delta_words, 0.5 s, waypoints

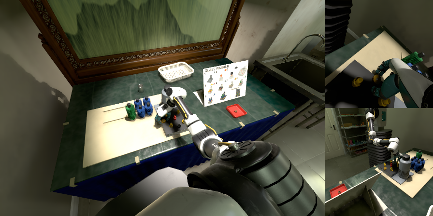R 11 677 465, 0 100 0, -92 0 -40, 40, tips 15 19 124, 24 74 125, 6 75 126, -10 40 67, -21 39 59. Base. Head -32 49. Camera 745, 0 76 65, 100 -1 0

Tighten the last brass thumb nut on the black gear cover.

R right 2 near 1 tipaway 0 close 24t500513500i500489500m500487500r500500500l500500500 B500500500 E500500
